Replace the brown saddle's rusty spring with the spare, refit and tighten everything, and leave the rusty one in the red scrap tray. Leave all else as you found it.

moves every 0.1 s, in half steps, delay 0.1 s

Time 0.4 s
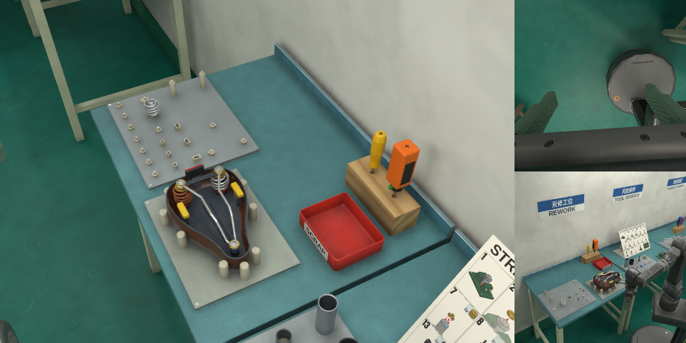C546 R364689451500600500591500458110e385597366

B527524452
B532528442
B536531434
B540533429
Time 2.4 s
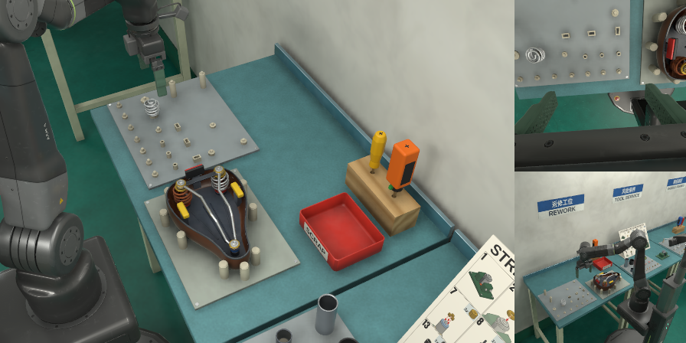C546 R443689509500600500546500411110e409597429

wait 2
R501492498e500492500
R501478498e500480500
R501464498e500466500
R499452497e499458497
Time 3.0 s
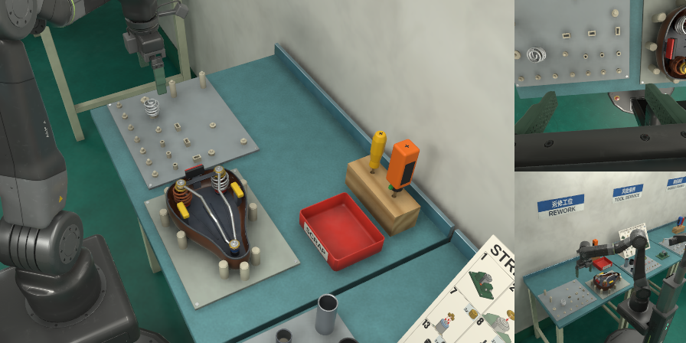C546 R443687509500600500546500411110e409595429

R499446497e499456496
R501452498e501458498
R501456498e500458500
R501456498e500458500
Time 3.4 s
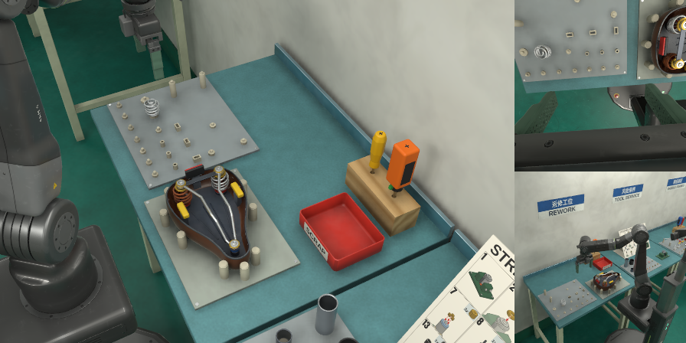C546 R443676509500600500546500411110e409586429

R501460498e500458500
R501460498e500458500
R501458498e500458500
R499462497e500458500
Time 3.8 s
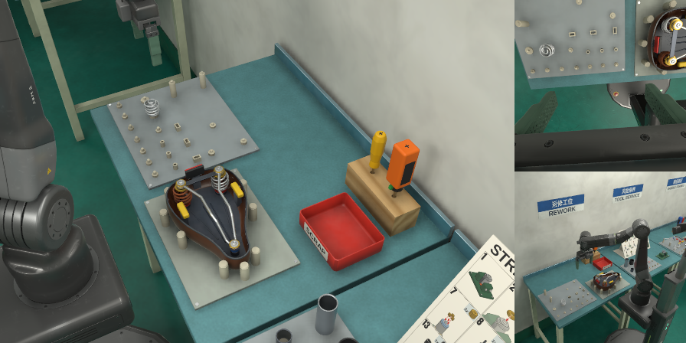C546 R443667509500600500546500411110e409577429

R499474497e501462504
hold
hold
hold
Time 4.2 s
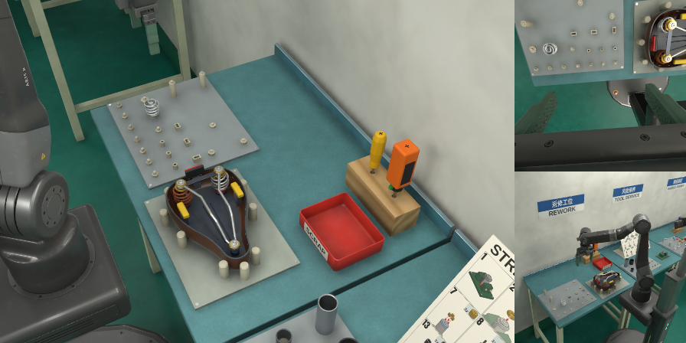C546 R443662509500600500546500411110e409569430

R501496496
hold
R501498498 E502503
E513520
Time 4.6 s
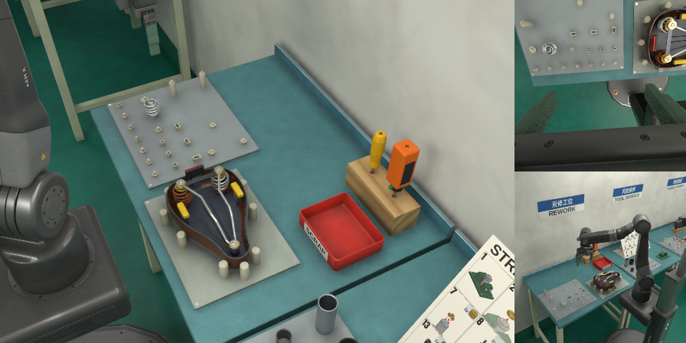C546 R443662509500600500546500411110e409570429

E529546
E542567
E544569
E531550
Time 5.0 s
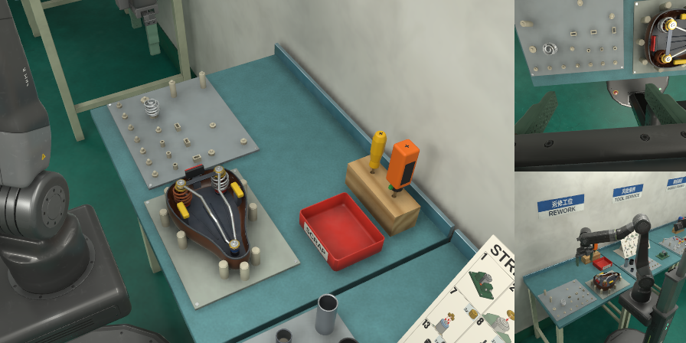C546 R443662509500600500546500411110e409570429

hold
hold
hold
hold
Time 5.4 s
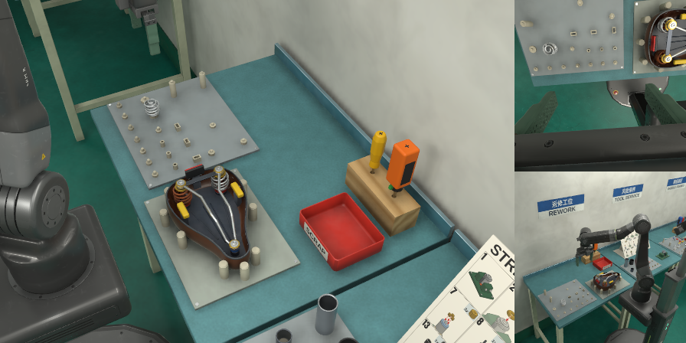C546 R443662509500600500546500411110e409570429

hold
hold
R517504487501496498460
R537512473503490495460
R561520459504482493460
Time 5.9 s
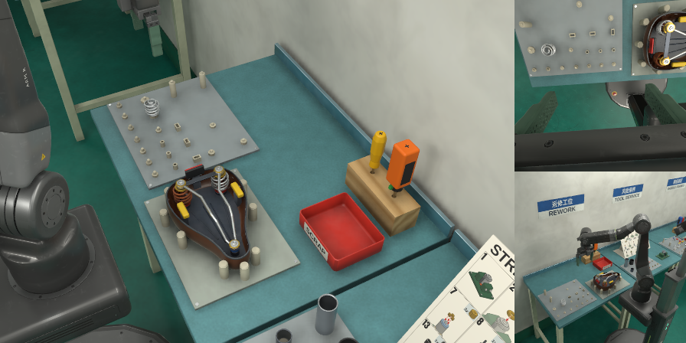C546 R445663508501600500548500412110e409570429

R579526449506476490500
R587528442509476489500
R588528441509476489472
R588530441509474489500
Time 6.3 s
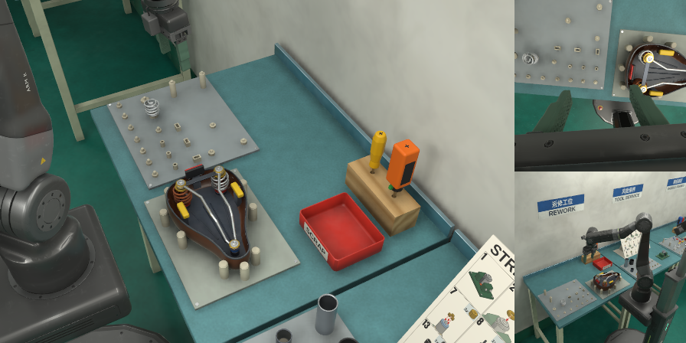C546 R462669497507600506562501422065e412569425

R587530442509474489500
R588528445509474489500
R588530445508476491500
R586530444510476492500
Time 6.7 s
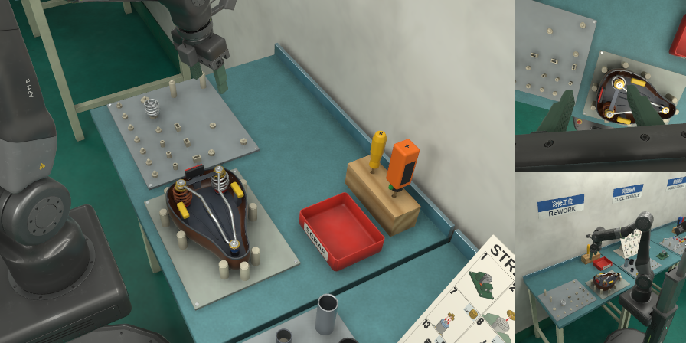C546 R483676483512598516578501437066e418569422

R587530442510474492500
R586528444510474492500
R584530445511474493500
R584530445511474493500
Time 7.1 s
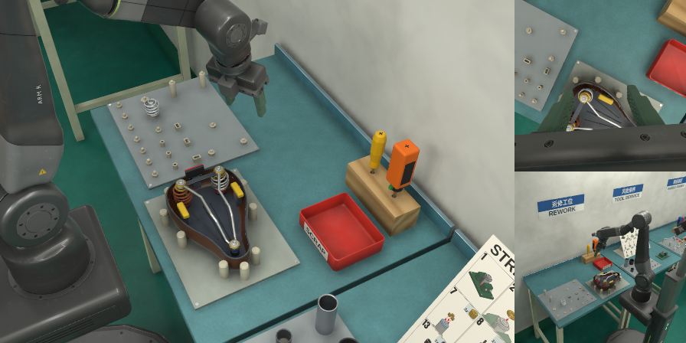C546 R500682473513596525587501451066e425570423

R585528443511476493500
R584528445510476494500
R584530445512474495500
R584530445512474495500
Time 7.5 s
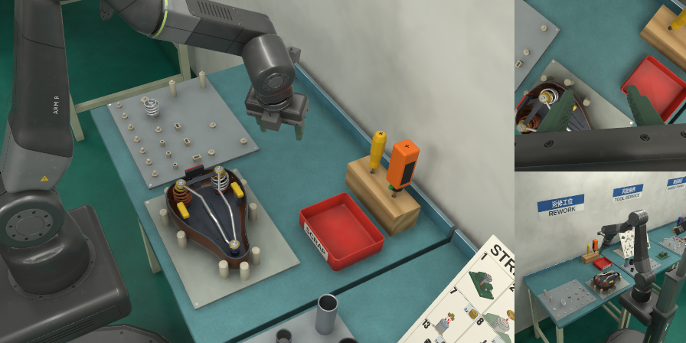C546 R519689461511593536595501469066e439574423

R582528444512474495500
R579528445512474495500
R579528445513474498500
R581528446513474498500
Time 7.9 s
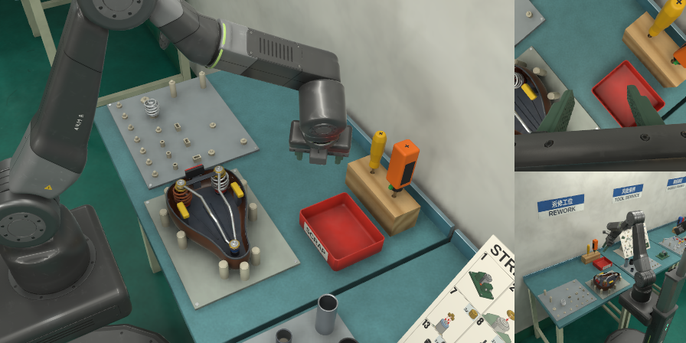C546 R537695449505589546599500488066e458583419

R581528446513474498500
R582528448513476498500
R584528456514476499500
R589526476516476500500
